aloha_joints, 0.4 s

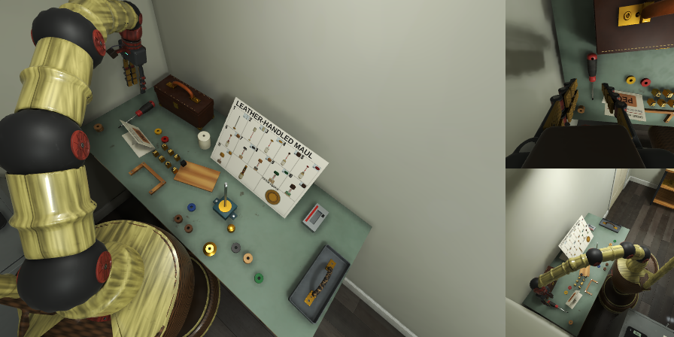R joints -18 49 22 45 12 67 38, 746 289 157, -12 16 -98, -43 -90 -9, 52. Torso joints 234. Base. Camera 54 -276 886, 50 0 -87, 20 -97 12
[-0.316, 0.854, 0.391, 0.793, 0.204, 1.174, 0.663, 0.40, 0.234, 0.000, 0.000, 0.000]

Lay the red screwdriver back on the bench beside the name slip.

done
